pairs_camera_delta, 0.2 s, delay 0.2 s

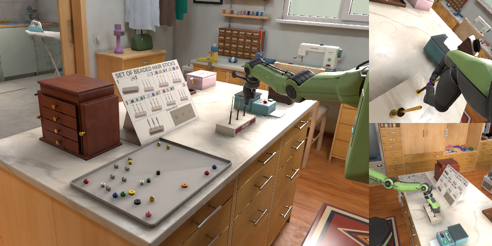R 283 -84 1518, -4 93 36, 17 -34 92, 2, tips 17 34 106, 18 57 108, 6 45 64, -10 42 58. Base. Camera 551, 4 -93 -36

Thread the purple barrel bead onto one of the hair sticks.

position x=+1 y=-11 z=-5 grip=+6 thumb thumb_x=+0 thumb_y=-5 thumb_z=+0 index index_x=+0 index_y=+5 index_z=+0 middle middle_x=+0 middle_y=+0 middle_z=+0 ring ring_x=+0 ring_y=+0 ring_z=+0 | base forward=+0 left=+0 turn_left=+0.0
